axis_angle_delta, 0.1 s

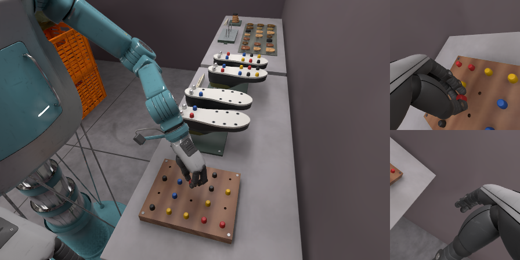R 407 -197 240, 0 0 -100, 100 0 0, 96, tips 15 -12 123, 21 106 124, 4 106 125. L 488 111 62, 0 0 -100, -92 38 0, 7, tips 15 -35 124, 25 -57 126, 7 -57 125. Base. Camera 627 -218 586, -26 68 -68, 94 34 -1

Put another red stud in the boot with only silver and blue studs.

right position: 0.0 0.0 0.0
left position: -1.0 4.2 3.2; rotation: 0.01 0.01 1.00 3.3; gripper: 0.0; thumb: 0.1 -0.8 -0.2; index: -0.1 0.4 -0.2; middle: 0.0 0.2 -0.2
base: 0.0 0.0 0.0
